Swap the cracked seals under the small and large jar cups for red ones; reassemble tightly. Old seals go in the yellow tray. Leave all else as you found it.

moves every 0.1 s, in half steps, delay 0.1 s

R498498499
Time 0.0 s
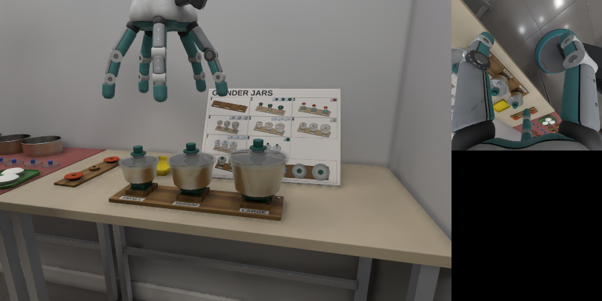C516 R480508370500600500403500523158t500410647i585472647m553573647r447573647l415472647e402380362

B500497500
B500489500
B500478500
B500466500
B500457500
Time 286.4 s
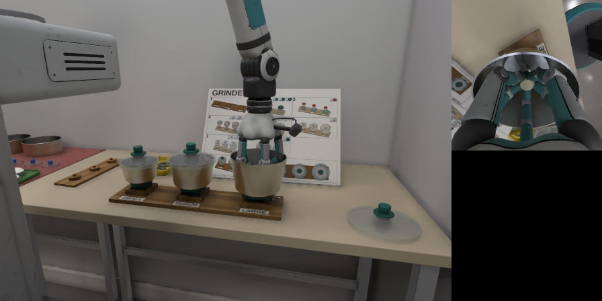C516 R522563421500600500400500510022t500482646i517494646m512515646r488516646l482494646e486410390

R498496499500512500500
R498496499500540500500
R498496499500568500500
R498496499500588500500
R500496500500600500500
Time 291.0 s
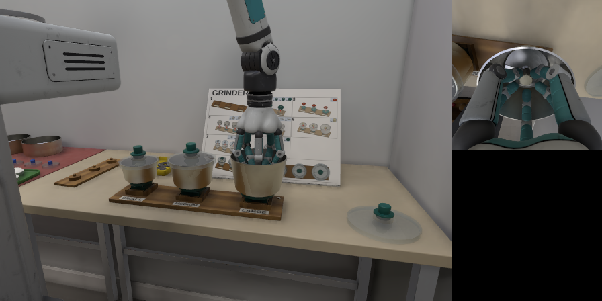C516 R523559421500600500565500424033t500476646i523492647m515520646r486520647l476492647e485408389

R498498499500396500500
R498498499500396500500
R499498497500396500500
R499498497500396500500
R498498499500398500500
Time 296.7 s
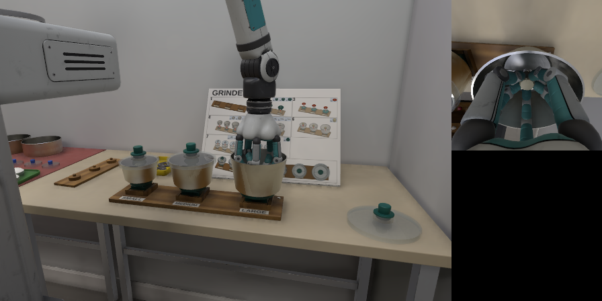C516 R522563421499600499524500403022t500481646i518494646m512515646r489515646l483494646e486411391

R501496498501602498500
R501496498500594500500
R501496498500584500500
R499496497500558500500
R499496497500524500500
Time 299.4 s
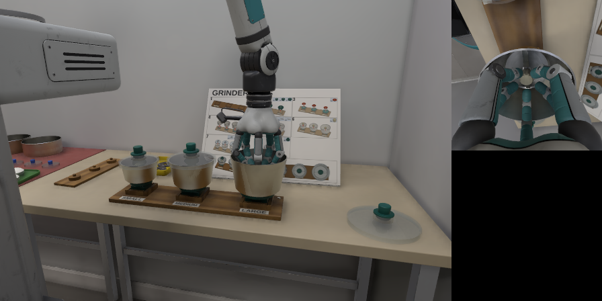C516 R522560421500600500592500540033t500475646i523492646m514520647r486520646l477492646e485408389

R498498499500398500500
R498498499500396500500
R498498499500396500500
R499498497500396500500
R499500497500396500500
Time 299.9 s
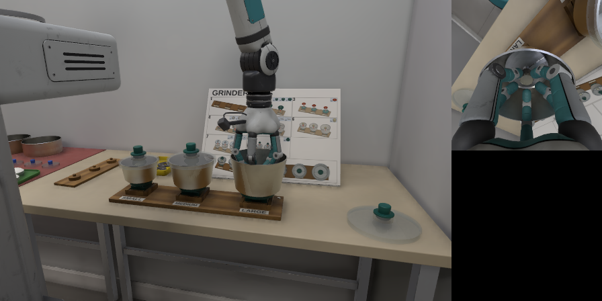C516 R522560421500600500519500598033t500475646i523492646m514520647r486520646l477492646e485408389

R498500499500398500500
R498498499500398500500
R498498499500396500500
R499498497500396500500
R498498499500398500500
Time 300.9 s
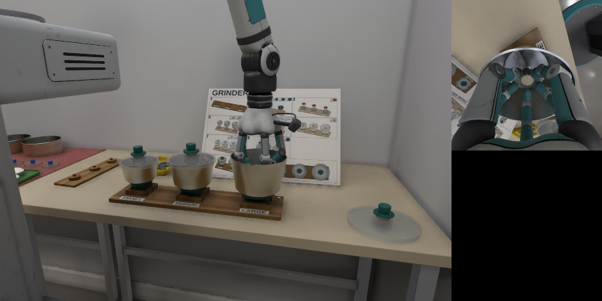C516 R522561421500600500401499510033t500475646i523492646m514520647r486520646l477492646e486409390

R498512499500500500500
hold
hold
hold
Rt500503500i498501500m498498500r501498500l502501500
R499500497t500505500i496501500m497496500r503496500l504502500
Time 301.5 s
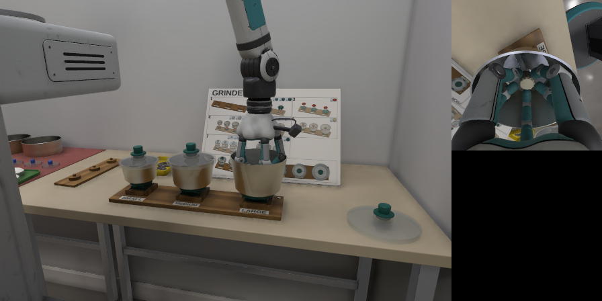C516 R522563421500600500400500510033t500475646i523492646m514520647r486520646l477492646e486410390

hold
Rt500505500i496501500m497496500r503496500l504501500
Rt500503500i496501500m497496500r500499500l504501500
Rt500499500i496502500m500500499l505501500
Rt500506497i493502497m495493496r505493496l507502497
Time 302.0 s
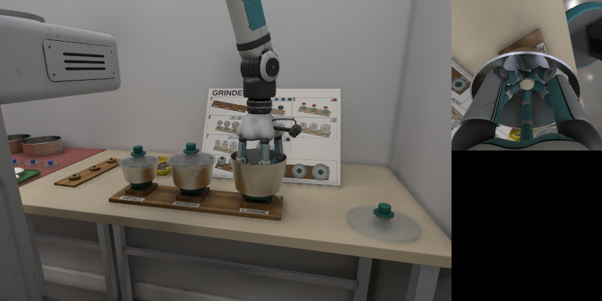C516 R522563421500600500400500510026t500479647i519494647m512517647r487517647l481494647e486410390

Rt500513493i484505490m489484489r512484489l516505490
Rt500520488i476508483m484477482r517477482l525508482
Rm484478483
hold
Rt500518490i476507484r516479484
R498496499500512500500m483479483
R498496499500540500500
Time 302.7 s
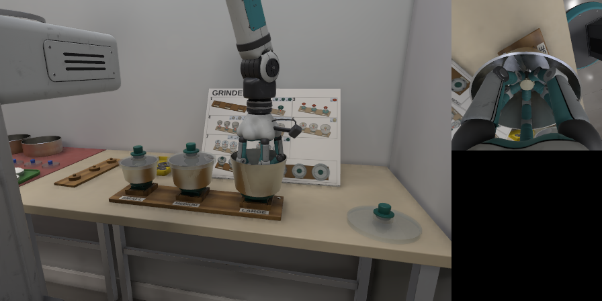C516 R522563421500600500401500511022t500482646i518494646m511515646r488515646l483494646e486410391

R498496499500568500500
R498496499500588500500
R498498499500600500500
R498498499501604498500
R498496499500604500500
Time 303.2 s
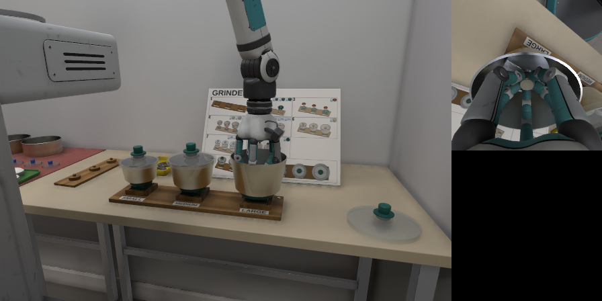C516 R522563421500600500434500575022t500481646i518494646m511515646r489515646l483494646e486410391

R498496499500604500500
R500498500500604500500r517480484
R500498500500604500500
R498496499500604500500
R498496499500602500500
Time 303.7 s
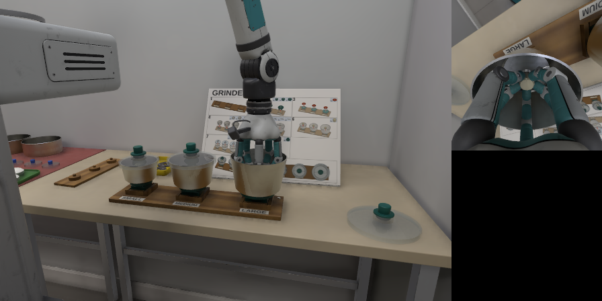C516 R522564421500600500526500597022t500481646i518494646m511515646r489515646l483494646e486410391

R500498500500602500500
R500498500500604500500
R500496500500604500500
R500496500500604500500
R500498500501604498500
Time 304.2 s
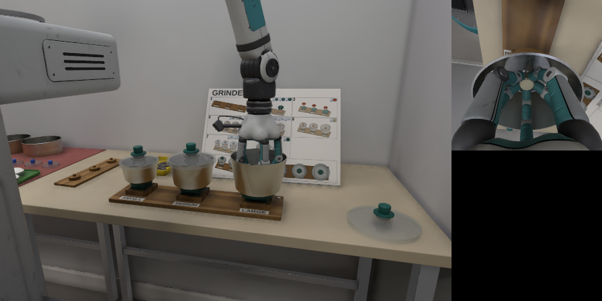C516 R522564421500600500594500533022t500481646i518494646m511515646r489515646l483494646e486411391

R500498500501604498500
R500496500500604500500
R500498500500604500500
R501498498500602500500
R499496497500602500500
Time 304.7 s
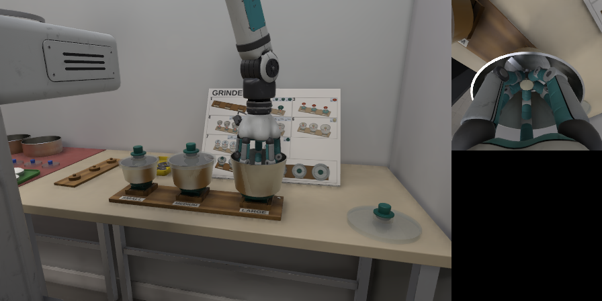C516 R522564421500600500580500440022t500481646i518494646m511515646r489515646l482495646e486411391

R498498499500604500500
R498498499500604500500
R499496497500604500500
R499498497500604500500
R498498499500600500500
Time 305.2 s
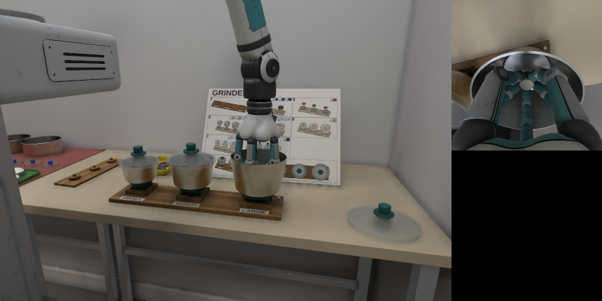C516 R522564421499600500495500400022t500481646i518494646m511515646r489515646l482495646e487411391

R498498499500590500500i476507483m482480483r517480484
R499498497500572500500
R499498497500540500500
hold
R498496499500502500500
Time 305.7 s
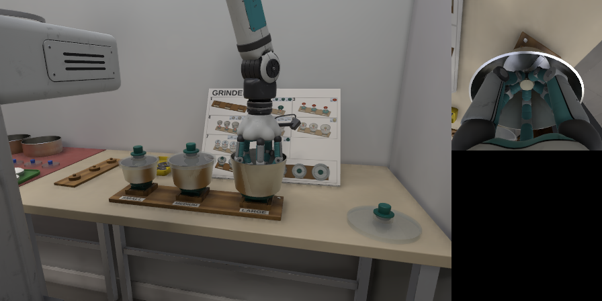C516 R522564421499600500438500422022t500481646i518494646m511515646r489515646l482495646e487411391

hold
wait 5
R498494499t500513493i482505490m487485489r513486490l517506490
R498492499t500504498i494501497m496496497r504496497l505502497
R498486499t500499500i501500500m500501500r499500500l499500500
R498482499501494498500
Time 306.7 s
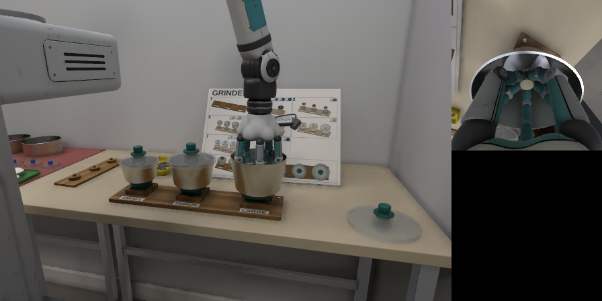C516 R522563421499600500438499422025t500480647i519494646m512516647r488517647l481494646e486410390

R498478499501468498500t500500499i500500499m500500499r500500499
R498480499500438500500t500499499i500500499m500500499r500500499l500500499
R498490499500416500500t500496500i503499500m502502500r499503500l497499500
R498498499500402500500m503503500l496498500
R499500497500396500500t500497501i503499501
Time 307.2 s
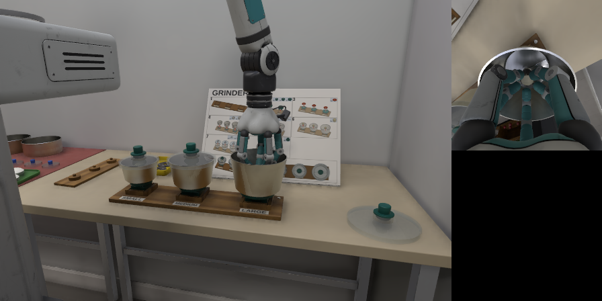C516 R522560422500600500493500400030t500477646i521493646m513518646r487518646l479494646e485408390

R499498497500396500500i502499501m501502500r499502500l497499501
R499498497500396500500
R497498498500394500500t500499500
R498498499500394500500
R498498499500394500500i501500500
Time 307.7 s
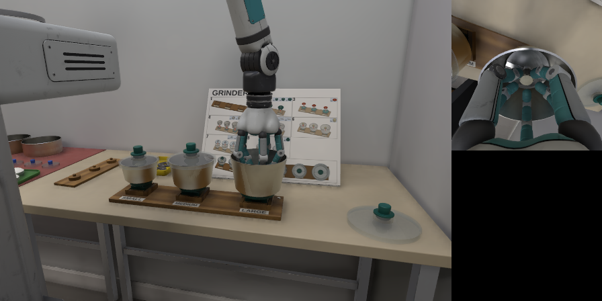C516 R522560422500600500580500440033t500475647i523493647m514520646r486520647l476493647e485408390

R498498499500396500500
R499500497500396500500
R499498497500394500500
R499498497500394500500
R498498499500396500500
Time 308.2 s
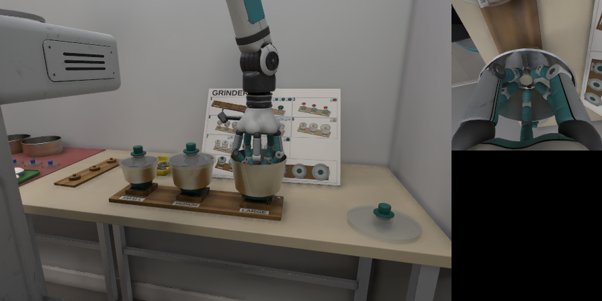C516 R522560421500600500594500534034t500475647i524493647m514520646r486520647l476493647e485408390

R498498499500396500500
R498498499500394500500
R499498497500394500500
R499498497500396500500
R498498499500396500500
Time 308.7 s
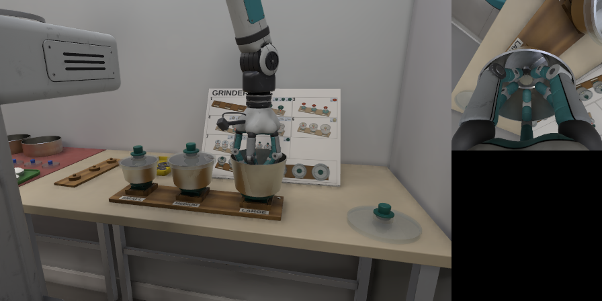C516 R522560421500600500523500597034t500475647i524493647m514520646r486520647l476493647e485408389

R498498499500394500500
R498498499500394500500
R501498498500396500500
R501498498500396500500
R498500499500394500500
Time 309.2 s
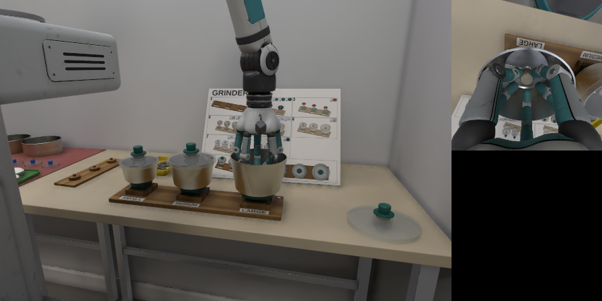C516 R522560421500600500431500572034t500475647i524493647m514520646r486520647l476493647e485408389

R498500499500394500500
R498498499500396500500
R499498497500396500500
R499498497502402501500
R498498499502414501500
